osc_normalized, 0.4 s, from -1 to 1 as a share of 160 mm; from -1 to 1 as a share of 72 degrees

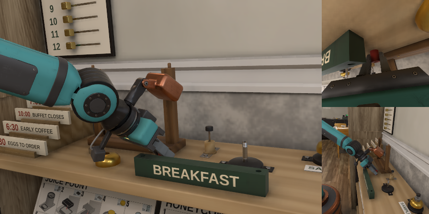R 645 -138 880, 70 -8 -71, 11 99 0, 23. Camera 151 -645 1129, 68 70 -20, 71 -71 -7

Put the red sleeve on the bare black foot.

[-0.001, -0.058, 0.143, -0.005, -0.003, -0.007, 1.00]
